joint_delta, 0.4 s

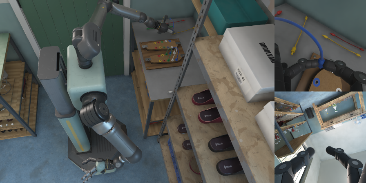R joints 36 28 -137 67 -69 42 -127, -78 -310 567, -99 9 -7, -11 -95 30, 22, tips 0 -21 145, 23 103 129, 0 19 147, -23 103 129. L joints 102 75 -125 88 -9 -13 -145, 713 551 889, 86 7 -51, 27 -91 32, 6, tips 0 14 129, 23 -88 141, 0 -10 132, -23 -78 145. Torso joints 640. Base. Camera 152 -725 2089, 13 53 -84, 98 -17 4

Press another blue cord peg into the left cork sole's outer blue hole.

R500500500499500500500500t500500500i500500500m500500500r500500500 L437466472519612387422494t500478482i500500500m500533468r500502501 B500500500
